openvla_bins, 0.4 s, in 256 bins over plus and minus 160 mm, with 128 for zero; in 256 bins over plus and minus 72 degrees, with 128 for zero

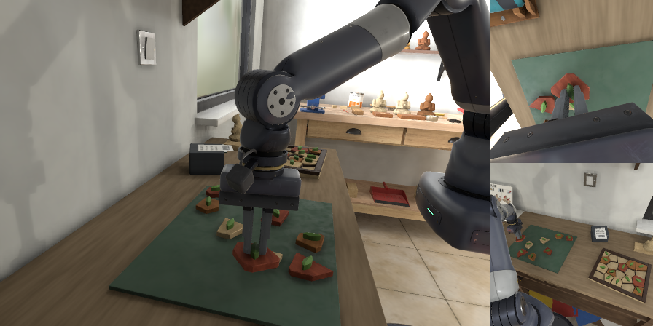R 16 126 473, -6 95 30, -100 -8 5, 12. Base. Camera 344, 5 -95 -30

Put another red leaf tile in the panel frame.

143 96 204 125 184 146 0 128 128 128
